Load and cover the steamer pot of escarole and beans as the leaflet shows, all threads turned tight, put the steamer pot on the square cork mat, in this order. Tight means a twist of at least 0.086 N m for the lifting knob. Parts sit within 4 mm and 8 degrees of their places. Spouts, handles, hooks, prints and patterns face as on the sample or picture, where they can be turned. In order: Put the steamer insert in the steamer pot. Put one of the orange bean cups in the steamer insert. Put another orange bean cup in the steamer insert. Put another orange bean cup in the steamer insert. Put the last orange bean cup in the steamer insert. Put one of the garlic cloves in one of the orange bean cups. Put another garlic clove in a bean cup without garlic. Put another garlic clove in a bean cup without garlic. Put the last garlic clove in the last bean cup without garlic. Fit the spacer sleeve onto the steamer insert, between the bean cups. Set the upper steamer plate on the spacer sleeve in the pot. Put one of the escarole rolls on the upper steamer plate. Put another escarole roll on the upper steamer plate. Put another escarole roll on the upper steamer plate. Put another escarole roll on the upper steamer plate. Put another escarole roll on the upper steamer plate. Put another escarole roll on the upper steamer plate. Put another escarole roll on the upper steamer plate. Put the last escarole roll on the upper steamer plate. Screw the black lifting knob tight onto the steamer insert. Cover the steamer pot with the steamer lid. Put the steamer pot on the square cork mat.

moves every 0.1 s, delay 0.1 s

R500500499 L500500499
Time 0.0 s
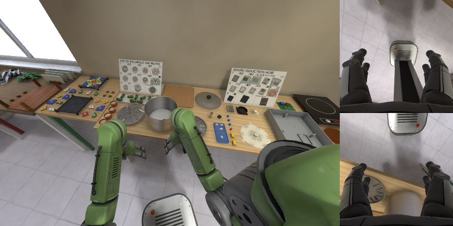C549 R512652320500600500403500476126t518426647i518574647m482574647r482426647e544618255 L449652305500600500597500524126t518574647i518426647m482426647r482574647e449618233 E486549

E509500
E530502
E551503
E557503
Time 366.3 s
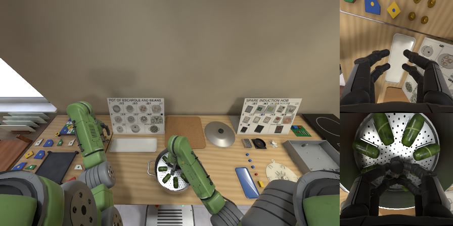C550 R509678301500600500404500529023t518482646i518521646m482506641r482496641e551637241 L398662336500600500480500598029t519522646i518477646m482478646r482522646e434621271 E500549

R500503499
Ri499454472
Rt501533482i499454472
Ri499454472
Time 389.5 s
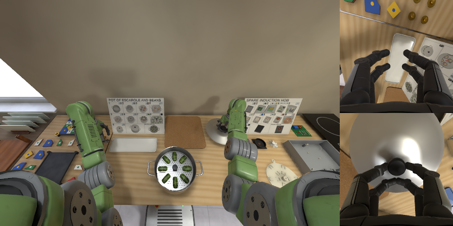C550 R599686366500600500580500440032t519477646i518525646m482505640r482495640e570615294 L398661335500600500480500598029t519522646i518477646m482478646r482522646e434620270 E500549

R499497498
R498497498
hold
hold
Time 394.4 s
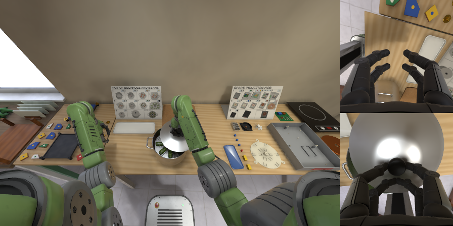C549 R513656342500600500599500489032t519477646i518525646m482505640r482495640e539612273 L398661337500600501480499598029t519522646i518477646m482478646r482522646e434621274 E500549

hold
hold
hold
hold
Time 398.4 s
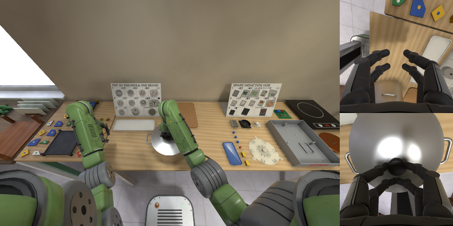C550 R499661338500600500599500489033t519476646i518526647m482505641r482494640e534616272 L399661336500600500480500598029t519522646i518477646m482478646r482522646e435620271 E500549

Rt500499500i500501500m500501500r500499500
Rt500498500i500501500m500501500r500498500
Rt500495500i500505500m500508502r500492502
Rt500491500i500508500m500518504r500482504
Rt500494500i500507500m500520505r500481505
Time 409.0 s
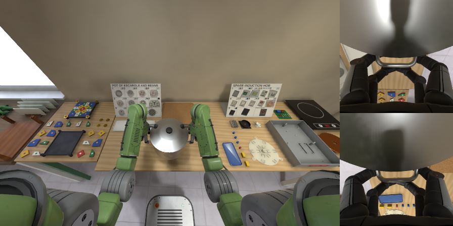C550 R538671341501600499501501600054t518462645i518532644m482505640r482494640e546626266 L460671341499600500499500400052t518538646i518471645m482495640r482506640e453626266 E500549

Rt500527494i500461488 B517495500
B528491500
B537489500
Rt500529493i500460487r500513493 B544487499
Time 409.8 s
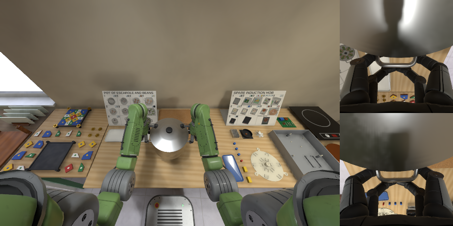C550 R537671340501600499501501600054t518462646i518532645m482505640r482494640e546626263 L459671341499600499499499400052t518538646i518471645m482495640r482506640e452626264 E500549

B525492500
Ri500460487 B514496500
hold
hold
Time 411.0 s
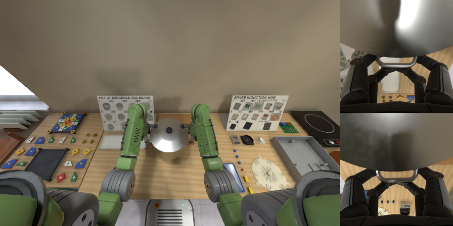C550 R538671340501600499501501600054t518462646i518532645m482505640r482494640e546626265 L460671341499600500499500400052t518538646i518471645m482495640r482506640e453626265 E500549

R499493498 L501492499
R501493503 L503493503
R505494509 L506494509
R508494515 L510494515
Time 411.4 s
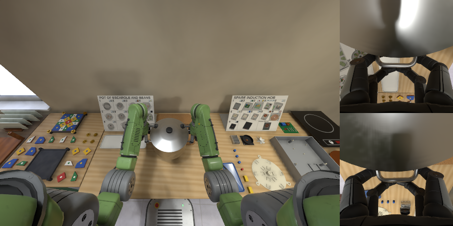C550 R538670342501600500501500600054t518462646i518532645m482505640r482494640e546626268 L460671343499600500499500400052t518538646i518471645m482495640r482506640e453626269 E500549

R512493521 L514493521i499537488
R516493526 L517492527
R518493530 L520492531
R519492533 L521492534
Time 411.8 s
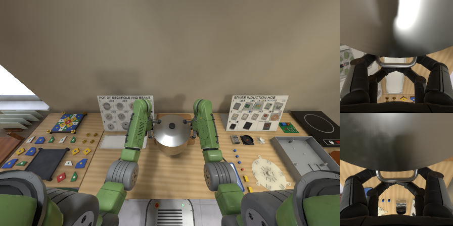C550 R545671354501600499502501600054t518462646i518532645m482505640r482494640e548624278 L467671355499600499500499400052t518538646i518470645m482495640r482506640e456624280 E500549

R520492535 L522492534
R519492533 L521492533i500538486
R517492529t500528493i500460486m500488494r500512494 L519492529502501499500
R513493523 L515493523
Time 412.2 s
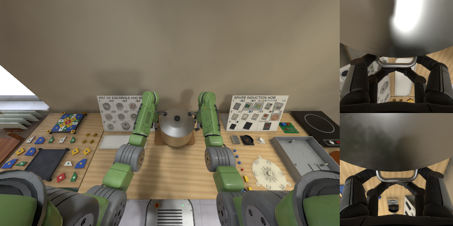C550 R554671368501600498501501600054t518462646i518532645m482505640r482494640e550619291 L476671369499600499499499400052t518538646i518470645m482495640r482506640e461619293 E500549

R509497516 L511497516r500490495
R505503508 L506503508
R501507502 L503507502
R499508498 L501508499i500537487m500510495
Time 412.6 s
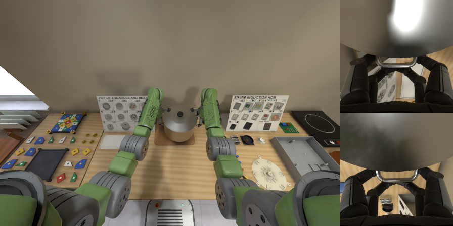C550 R557675374500600499502501600054t518462646i518532645m482505640r482494640e552618296 L478674374498600499499499400052t518538646i518470645m482495640r482506640e463617298 E500549

R498505498 L500506498
R498503498 L500504498
R498501498 L500501498
R498499498 L500499498
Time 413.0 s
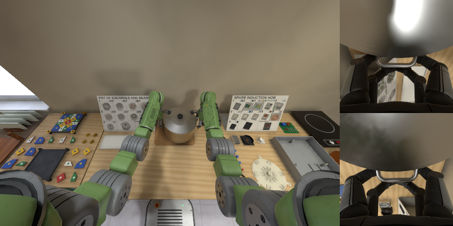C550 R557680374501600499501501600054t518462646i518532645m482505640r482494640e552620296 L479680375499600500499500400052t518538646i518470645m482495640r482506640e463619298 E500549

R498497498 L500497498
hold
hold
R498500497t500516498i500477495m500493497r500507497 L500500498t500485498i500522495m500506497r500494497
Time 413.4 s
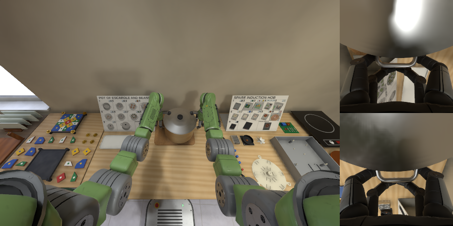C550 R557681375500600500502500600054t518462646i518532645m482505640r482494640e552620297 L479681376499600500499500400052t518538645i518470645m482495640r482506640e463619299 E500549

Rt500501500i500497501m500499500r500501500 Lt500499500i500503501m500501500r500499500
R498499497t500499500i500500501m500501500r500499500 Lt500501500i500500501m500499500r500501500
Rt500498500i500499500m500501500r500499500 Lt500501500i500501500m500499500r500501500
Rt500499500i500498500m500502500r500498500 Lt500501500i500501499m500498500r500502500
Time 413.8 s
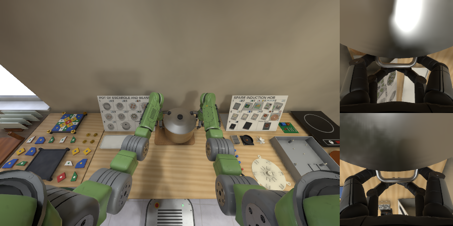C550 R557681376500600500502500600061t518459646i518536647m482507641r482493641e552620298 L479681377500600501499501400059t518541646i518466646m482493640r482507641e463619300 E500549

Rt500499500i500499499m500502500r500498500 Lt500501500i500500499m500498500r500502500
Rt500494500i500505500m500515503r500485503 Lt500506500i500494499m500485503r500515503
Rt500487500i500513499m500529505r500471505 Lt500514500i500487500m500470505r500529505
Rt500480500i500520499m500538505r500462505 Lt500520501i500479500m500462506r500538506
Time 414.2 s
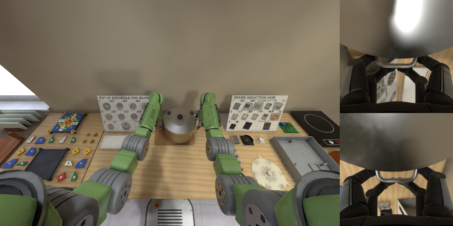C550 R557681376500600500501500600072t518453646i518541646m482519643r482481644e552620298 L479681377500600501499501400070t518547646i518461646m482481643r482519643e463619300 E500549

Ri500522499m500535503r500466503 Li500480500m500465503r500534503
Rt500493500i500510500m500523501r500478501 Lt500507500i500489500r500522501
Rt500501501i500501501m500512500r500488500 Lt500499500i500497500m500488500r500512500
Rt500504501m500505500 Lt500496500r500505500
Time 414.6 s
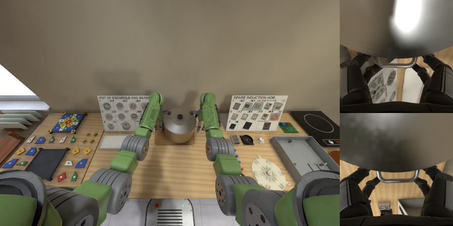C550 R557681376500600500501500600105t518438646i518559646m482552647r482449647e552620298 L479681377500600501499501400102t518562646i518444646m482449646r482551647e463619300 E500549

Rt500505501 Lt500496500
R500497498t500505500i500498500 L499497498t500495500
R500492498 L499492498
R500484498 L499484498
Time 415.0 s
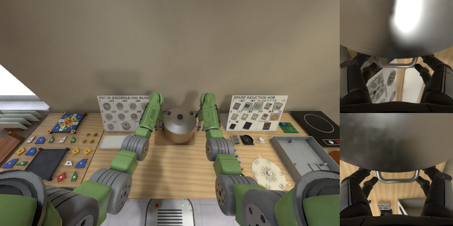C550 R557680375500600500501500600094t518444647i518555647m482554647r482445647e552620298 L479680376500600501499501400096t518556646i518444646m482445647r482554647e463619300 E500549

R499474498 L499475498
R499466495e500494503 L500466496e500485502
R499460490 L500460490
R500458484 L499458482
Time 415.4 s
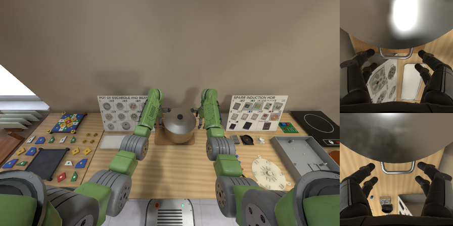C550 R557670374500600500501500600094t518445647i518555647m482554647r482445647e552618297 L479670375500600501499501400095t518556646i518444646m482445647r482554647e463616299 E500549

R500460476 L499460476
R499463473 L500463474
R499468475 L500468475
R500475481 L499476480
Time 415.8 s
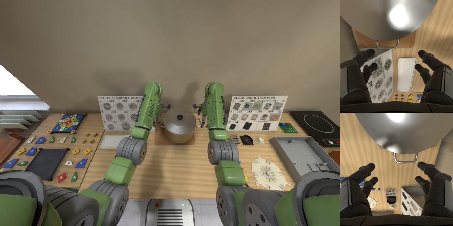C550 R556652364500600501501499600094t518445647i518555647m482554647r482445647e552614290 L479652365500600502499502400095t518555646i518444646m482445647r482554647e462612292 E500549

R500484488 L499484487
R499491493 L499491494
L500497498
hold
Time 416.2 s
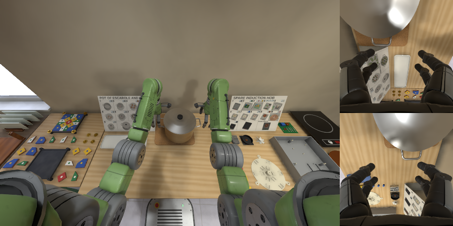C550 R556647361500600500501500600094t518445647i518555647m482554647r482445647e552611288 L479647362500600501499501400095t518555646i518444646m482445647r482554647e462609290 E500549

hold
hold
hold
hold
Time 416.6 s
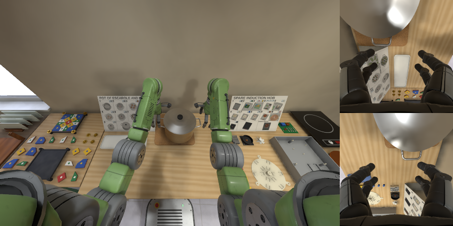C550 R556647361500600500501500600094t518445647i518555647m482554647r482445647e552610288 L479647362500600501499501400095t518555646i518444646m482445647r482554647e462609290 E500549

R500499498 L498499498
L498499498
hold
hold
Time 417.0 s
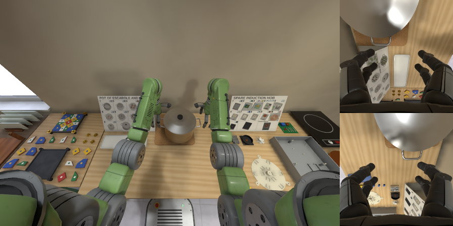C550 R557647361500600500501500600094t518445647i518555647m482554647r482445647e552610288 L479647361500600501499501400095t518555646i518444646m482445647r482554647e462609289 E500549

R499498498 L500497498
hold
hold
L499500499
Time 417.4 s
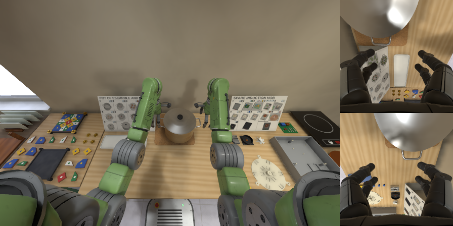C550 R556647361500600500501500600094t518445647i518555647m482554647r482445647e552610288 L479647361500600501499501400095t518555646i518444646m482445647r482554647e462609290 E500549

hold
hold
hold
hold
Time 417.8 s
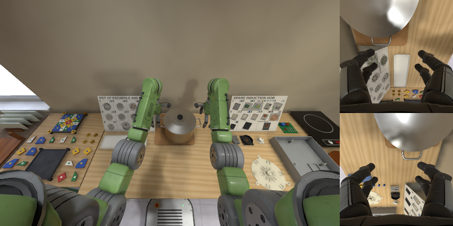C550 R556647361500600500501500600094t518445647i518555647m482554647r482445647e552610288 L479647361500600501499501400095t518555646i518444646m482445647r482554647e462609290 E500549

hold
hold
hold
R500499499
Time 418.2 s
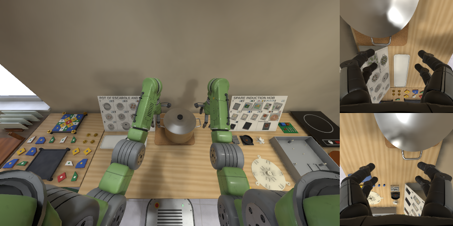C550 R556647361500600500501500600094t518445647i518555647m482554647r482445647e552610288 L479647361500600501499501400095t518555646i518444646m482445647r482554647e462609290 E500549

done
